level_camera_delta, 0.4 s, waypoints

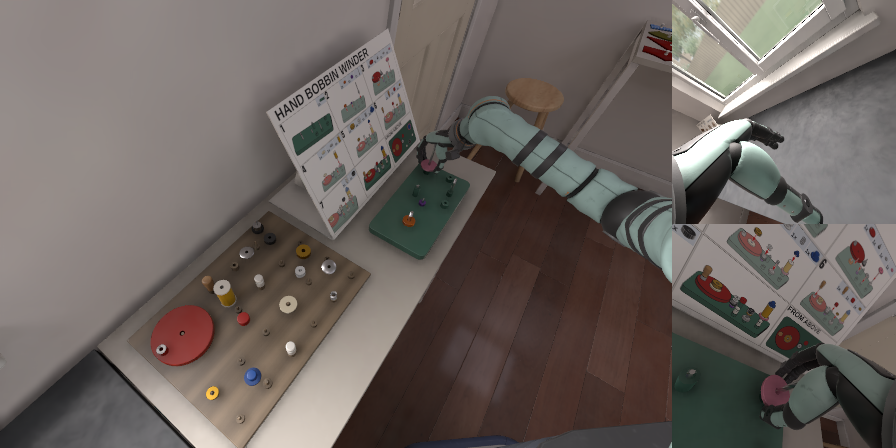R 247 563 621, 1 100 -2, -52 2 86, 35, tips 13 15 104, 20 63 105, 5 63 106. L -112 294 -304, 0 100 0, 100 0 8, 81, tips 13 10 103, 18 -89 104, 3 -90 105. Base. Camera 612, 2 79 61, 100 -3 0

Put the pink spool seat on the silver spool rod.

R496489496500499500507t501496500i500503500m500504500 L500500500 B500500500
